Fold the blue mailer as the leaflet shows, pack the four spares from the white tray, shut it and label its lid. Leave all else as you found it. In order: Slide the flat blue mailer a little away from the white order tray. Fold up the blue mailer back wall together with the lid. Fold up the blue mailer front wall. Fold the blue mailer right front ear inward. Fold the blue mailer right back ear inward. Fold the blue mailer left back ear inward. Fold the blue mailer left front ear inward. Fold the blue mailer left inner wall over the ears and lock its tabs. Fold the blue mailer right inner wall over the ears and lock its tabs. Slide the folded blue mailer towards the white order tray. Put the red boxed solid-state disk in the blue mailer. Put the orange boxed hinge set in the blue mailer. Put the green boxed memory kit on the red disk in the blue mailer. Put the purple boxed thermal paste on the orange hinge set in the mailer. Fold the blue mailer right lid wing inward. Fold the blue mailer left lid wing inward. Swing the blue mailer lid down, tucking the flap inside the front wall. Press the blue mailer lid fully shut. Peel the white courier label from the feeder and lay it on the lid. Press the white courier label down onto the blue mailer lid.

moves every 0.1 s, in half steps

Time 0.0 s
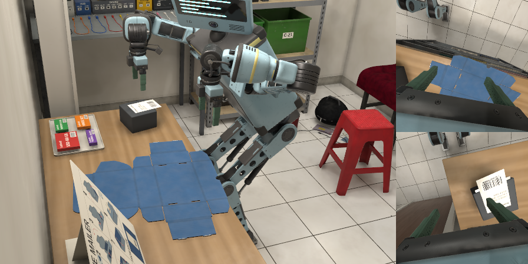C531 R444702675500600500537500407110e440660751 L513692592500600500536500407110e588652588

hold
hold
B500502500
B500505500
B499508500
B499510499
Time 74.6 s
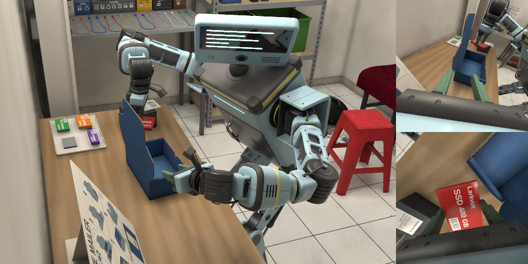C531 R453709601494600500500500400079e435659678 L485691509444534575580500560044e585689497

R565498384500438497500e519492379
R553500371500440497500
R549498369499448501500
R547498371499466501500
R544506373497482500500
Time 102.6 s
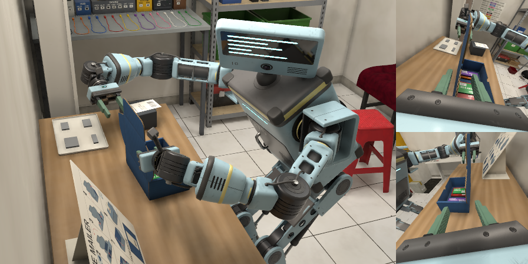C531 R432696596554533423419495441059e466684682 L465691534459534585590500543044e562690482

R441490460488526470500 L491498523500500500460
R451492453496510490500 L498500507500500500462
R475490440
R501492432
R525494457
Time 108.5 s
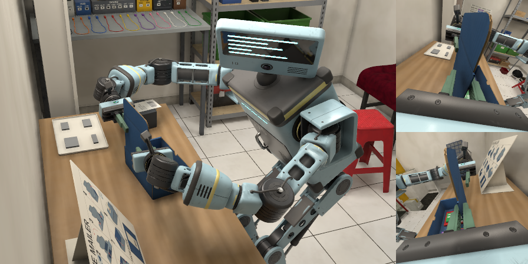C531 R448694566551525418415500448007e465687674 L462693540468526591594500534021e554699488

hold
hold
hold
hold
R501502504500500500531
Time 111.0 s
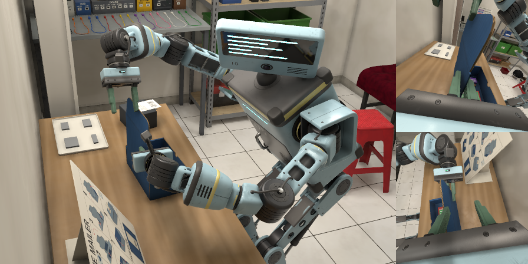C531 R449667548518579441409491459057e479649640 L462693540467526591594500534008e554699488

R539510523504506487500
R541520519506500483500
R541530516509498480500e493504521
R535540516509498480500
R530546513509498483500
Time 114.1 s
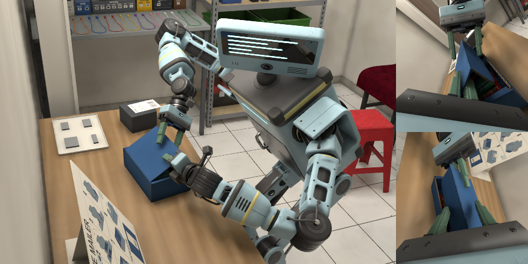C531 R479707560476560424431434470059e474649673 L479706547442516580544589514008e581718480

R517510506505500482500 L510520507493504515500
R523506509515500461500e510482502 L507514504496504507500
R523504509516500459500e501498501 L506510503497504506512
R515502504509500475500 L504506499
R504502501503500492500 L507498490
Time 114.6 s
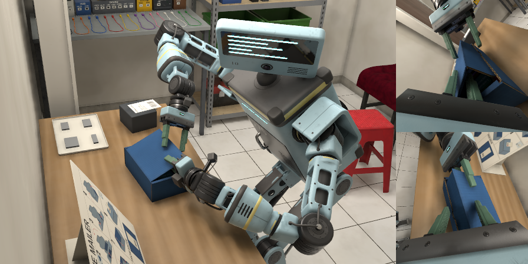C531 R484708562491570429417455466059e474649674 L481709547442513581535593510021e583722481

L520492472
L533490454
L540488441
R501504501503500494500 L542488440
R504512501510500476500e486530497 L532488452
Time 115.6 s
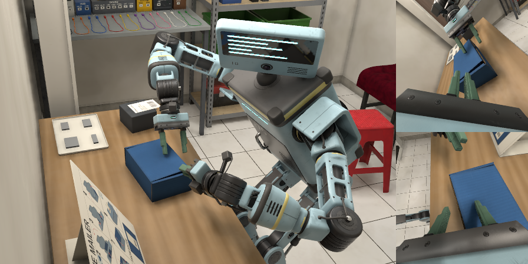C531 R486714563517578440408491462058e469661672 L493702528441529576556582512004e598709474

R500514500 L498486472498482446500
R499510499 L495488472498482446500
L492490472498482446500
L489490472498482446500
R500502500 L486490474498482446500
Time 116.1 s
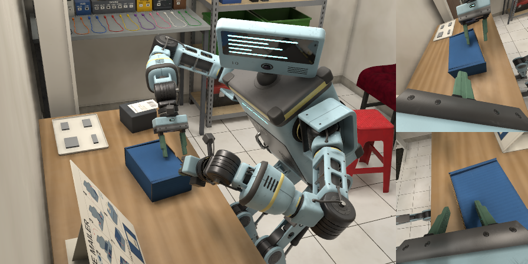C531 R486715563520578441408495462058e469662672 L492699520452557566586545524000e589697473

L485492476498482446500
L485494476498484449500
L488494479498486455500
L490494484498488466500
L492496489499490476500
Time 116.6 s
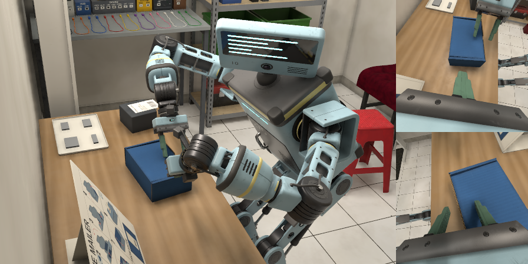C531 R486715563520578441408495462058e469662672 L488697514472575560593505536000e573688477

L494500494499496487500
hold
L500500500500500500500
hold
R499494501
R499466504
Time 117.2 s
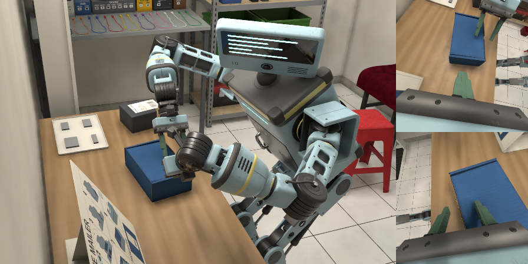C531 R486715563520579441408495462058e469662672 L488697513475577559592500538000e571687478

R498438518
R495434558499504493500
R490448596496512482500
R484466619488528464500e528536643
R484480627481540449476e546558662 Le504492499
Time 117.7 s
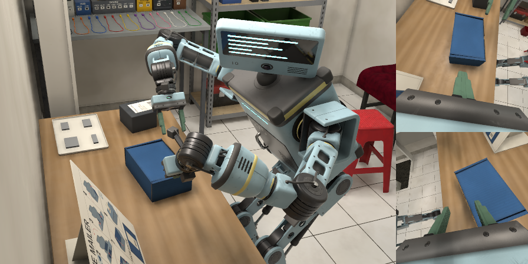C531 R484701581523573436404506472058e473663694 L488697513475576560592500538000e571687478

R485486628478544440500e566572662
R485486628480544439500e586572651
R485486628480544439500
R485486628480544439500
R485488628480544439500
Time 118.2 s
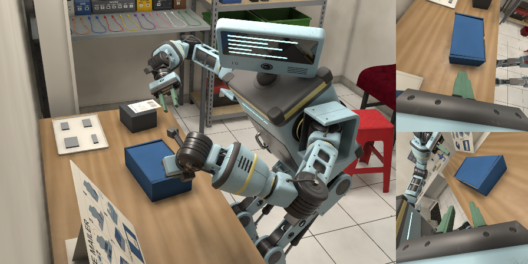C531 R479697616524544414417556505034e497683734 L488697513475576560592500538000e572686477

R485488628481544440500
R485488628481544440500e646558564
R480490628478544440500
R466498623478544440500
R450508615481544440500
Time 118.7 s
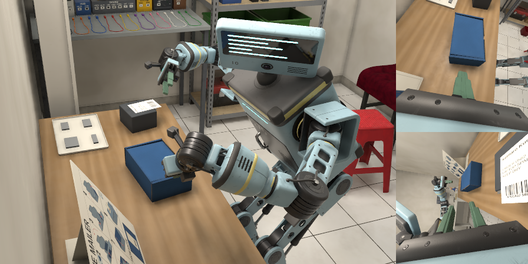C531 R473694650502518402465592517034e534696749 L488697513475576560592500538000e572686477

R441516602481542443500e564514505
R438520588484536452500
R447518569490520473500
R463514548
R481506524
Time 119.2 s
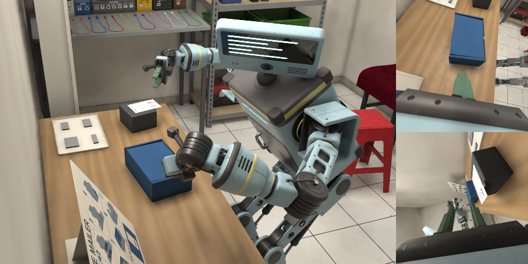C531 R459698672482510402502599510034e542697750 L488697513475576560592500538000e572686477

hold
R500500500500502500500
hold
hold
R500514500 L496476504
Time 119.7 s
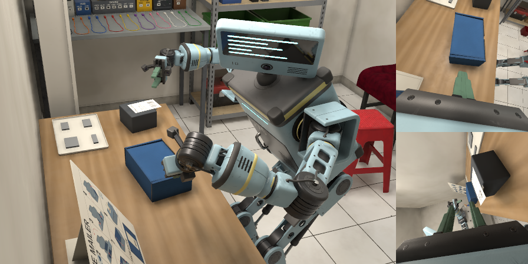C531 R458699672481510402502599510034e542697750 L488697513475577560592500538000e572686477

R501530499 L490456513499500499500
R500544500 L471464542492498497500
R501552499e501512499 L450486569486494494500
R500554492e499514499 L439500581482494493500
R499548484e493510498 L438506583480494491500
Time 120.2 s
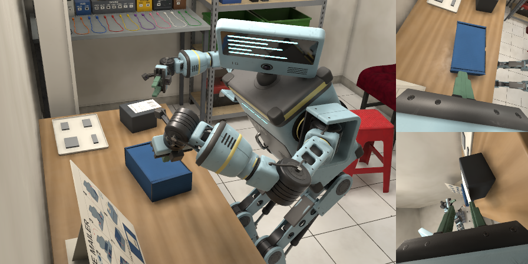C531 R459710672481510402502600510034e542699750 L478691526477583552591500541000e559679485

R495532472 L439508581480492491500
R493516462 L441506580480492491500
R493506465 L444506577480494491500
R495502474501500499466 L449506571482494493500e441466577
R497502486 L460504556486494494500
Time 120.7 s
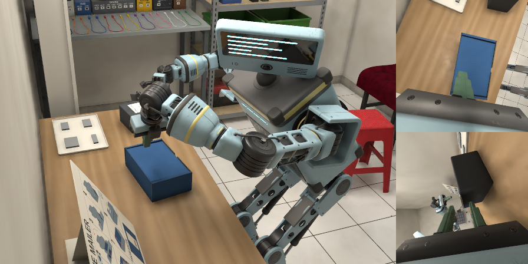C531 R457715663482510402502599510029e537699750 L462693547483592535589499546000e539670504

L471502539489496497500
L486502520
L496500507
hold
hold
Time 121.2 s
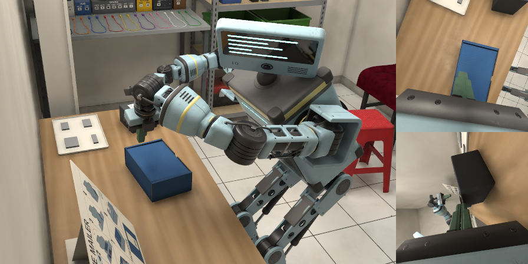C531 R457714663482510402502600510000e536699750 L458693552484594530588500548000e535668511

hold
hold
R500472500
R500436500e508494503
R500404497e506492503
R500392486499502501500
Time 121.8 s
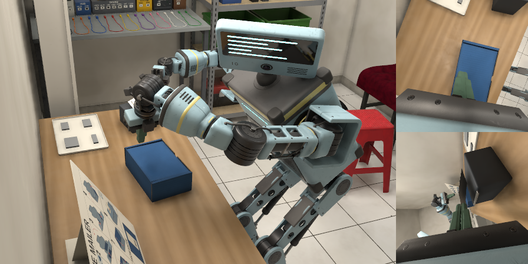C531 R457702663481511402503599510000e537697750 L458693552484594530588500548000e535668511

R499422445491502503500
R497462402486502503500
R495486380484502504500
R496496381484502504500
R496500401489502503500
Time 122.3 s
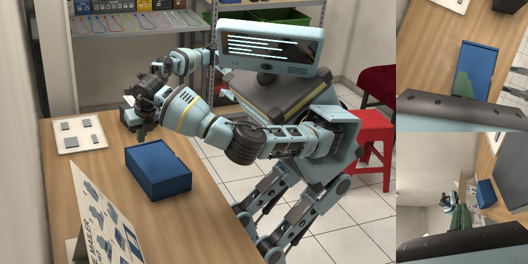C531 R457691638480499402500600499000e522694747 L458693552484594530588500548000e535668511

R497500422493504501500
R498500432493504501500
R498502438
R497502445
R498502452499502501500
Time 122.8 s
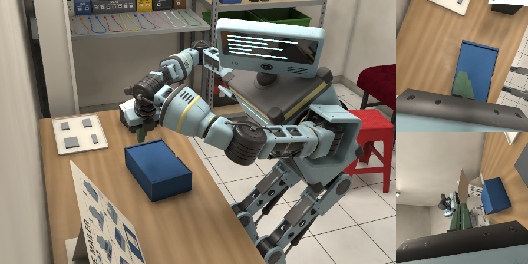C531 R456691619478494403499600494000e507689740 L458693552484594530588500548000e535668511

R499502456
R498502455e459484473 Le499500499
R498500455
R498500452
R498496449499502501500
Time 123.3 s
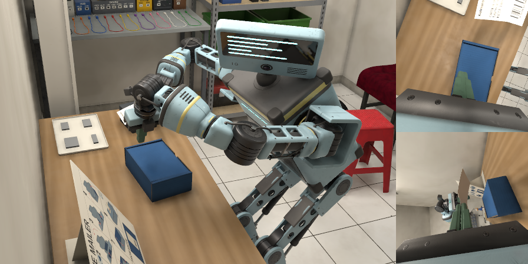C531 R456691608478493403499600494000e495685732 L458693552484594530588500548000e535668511

R497500448
R495500446500502500500
R504502441501502499500
R519510428504502499500
R534518420504502499500
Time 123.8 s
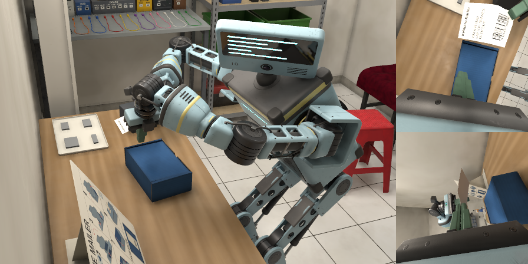C531 R458692590477494403499600494000e482679718 L458693552484594530588500548000e535668511

R552530416509502497500
R569540419511504497500
R570550429514504497500
R562560440516502496500
R539560462510500496500
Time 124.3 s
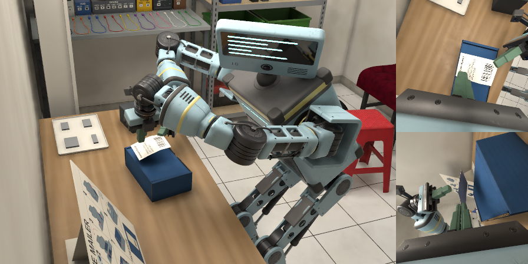C531 R474703570474505403501600505000e471667691 L458693552484594530588500548000e535668511

R516556485
R503536497 L499500501
R501514501
hold
R500500500
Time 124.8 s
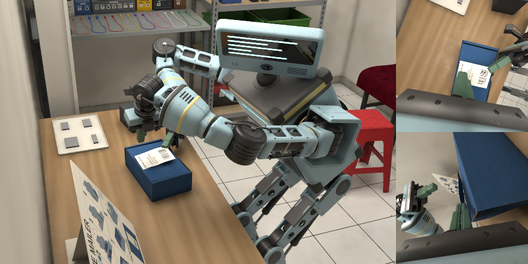C531 R476711568475507404502600506000e468671686 L458693552484594530588500548000e535668511

L500502500
R501500501 L504518501
R503500503500498500500 L508542503
R504500504500496500500 L510566502
R503500503 L511580503
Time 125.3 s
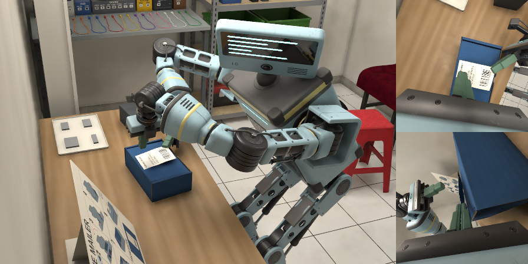C531 R477711569476507403502600506000e468671687 L460702553484594530588500548000e536673508

R504500501 L508572503e512534478
L504554501
R500500500 L501536501
L500528500
L499514499
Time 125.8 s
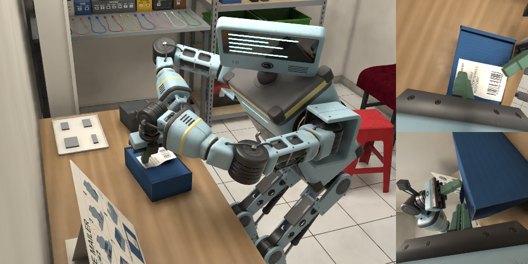C531 R477712569476507403502600507000e468671687 L461714554483594530588500548000e537679504

R503498500500498500512
R503494500
R500490500
R497492517503496500500
R494496537506492500500
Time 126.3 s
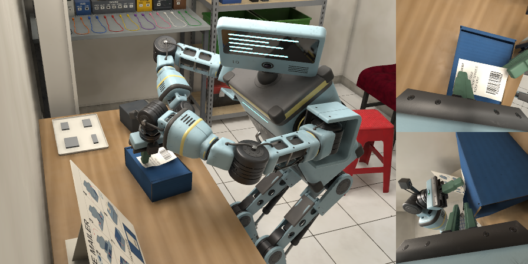C531 R478710570478508403502600508012e469669689 L461714554483594530588500548000e537679504

R486498555510484499500e531512592
R481500566514478497500
R478498560513480499500 L499510499
R481496544510484499500 L500502500
R483498531510488499500 L501494499
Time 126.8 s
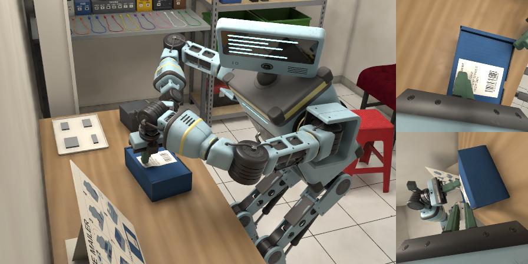C531 R473709585493518402501598518012e479675713 L461714554483594530588500548000e537680504

R485496528507488499500 L503486500
R485492531507488499500 L507482504
R480488539508490500500e525554534 L522490514e511490489
R480478539508488500500e524538530 L539498520
R481474541508488500540e521520524 L544502522
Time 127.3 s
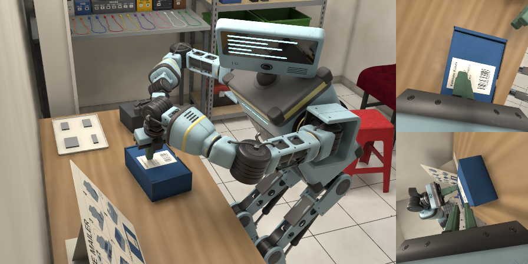C531 R468706595504526403499597526012e485688722 L466712556484594530588500548000e539678502

R480470545504492499540e522504523 L528518515
R477468548501496499540e525498526 L511532506
R478472541500498500540e521494522 L501524501
R484480529 L500512500
R490490515 L501498501
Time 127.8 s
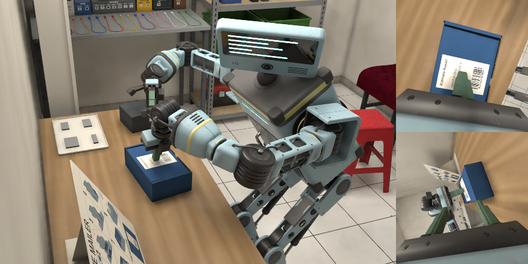C531 R463699606508528404498596528070e491688728 L470714558483594530588501548000e541680500

L508482506
L532480519
L555494530
L544518522
L517532509
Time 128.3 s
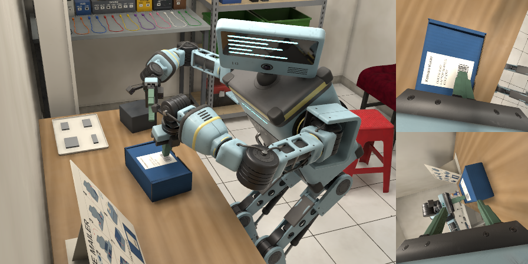C531 R462698606508528404498596528070e491688729 L478713563484594530588500548000e543679497

L501524501
hold
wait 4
R497502500
hold
hold
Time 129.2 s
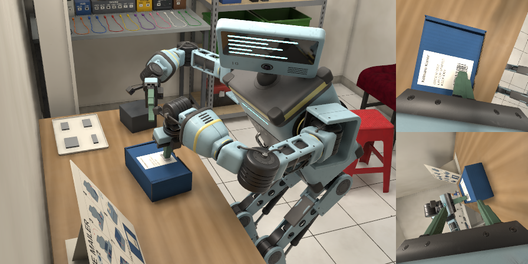C531 R462699606508528404498596528070e491688729 L479715563483594530588500548000e544680497

hold
R500492506500500500520 L499488499
R498482513 L501462496500500500540e500476503
R498472518 L512434480500500500540e516462490
R500468520 L527424459500500500540e530462479
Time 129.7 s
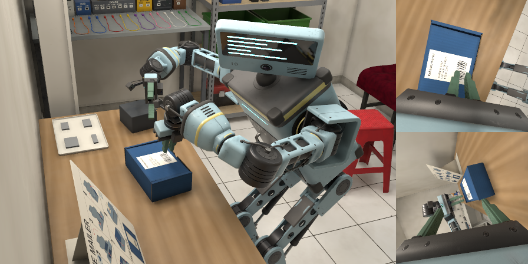C531 R462694609508528404498596527090e492687730 L480705560484594530588500548020e545676496

R498466521 L539436437500500500540e547472462
R498470521 L548456426501500499540
R498470521 L546462427501500499540
R500470520 L543466433500500500534
R498478516 L535474447
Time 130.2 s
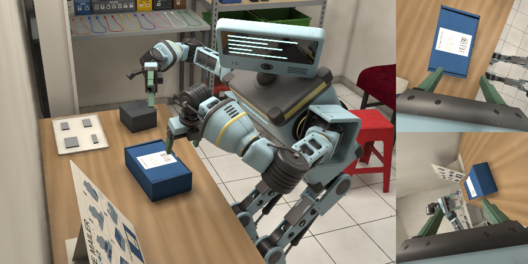C531 R461686615508528404498596528090e496685733 L493693542483594530588500548090e559672486

R498486510 L526482461
R499492504 L513490479
hold
R500500500
hold
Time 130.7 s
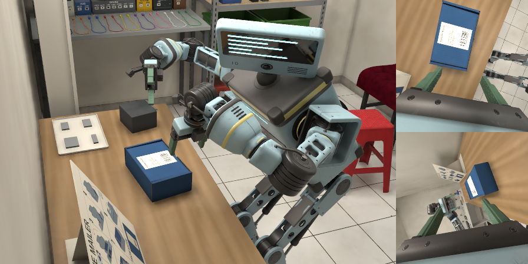C531 R461685616508528404498596528090e496685733 L495692538483594530588500548090e563672483

hold
hold
hold
R501500501
hold
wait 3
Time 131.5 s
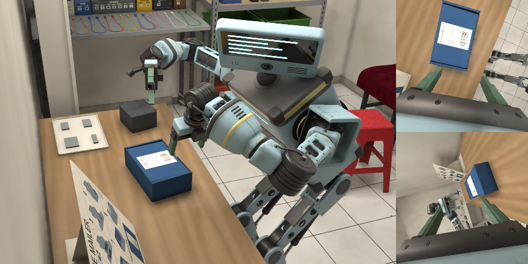C531 R461685616508528404498596528090e497685733 L495692538483594530588500548090e563672483

hold
hold
hold
hold
hold
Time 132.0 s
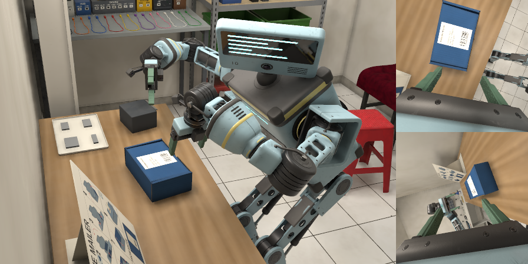C531 R461685616508528404498596528090e497685733 L495692538483594530588500548090e563672483

done
